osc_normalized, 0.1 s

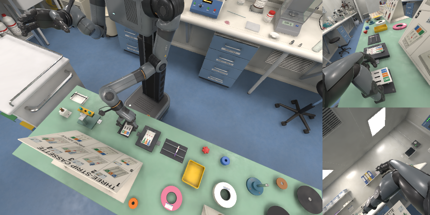R 487 -13 504, 50 86 11, 78 -50 38, 96, tips 17 -13 122, 29 106 124, 6 107 125, -18 107 121. L 499 262 23, 32 9 -94, 40 -91 5, 36, tips 17 -10 113, 27 -82 114, 6 -43 75, -13 -41 66. Camera 683 571 825, -44 -25 -87, -56 83 5

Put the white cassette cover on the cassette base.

[0.000, 0.000, 0.000, 0.000, 0.000, 0.000, -1.00, 0.000, 0.000, 0.000, 0.000, 0.000, 0.000, 0.000, 0.000, 0.000, 0.000, 0.000, 0.000, 0.012, 0.004, -0.020, 0.000, 0.000, 0.000, 0.25, 0.000, 0.000, 0.000, 0.000, 0.000, 0.000, 0.000, 0.000, 0.000, 0.000, 0.000, 0.000]
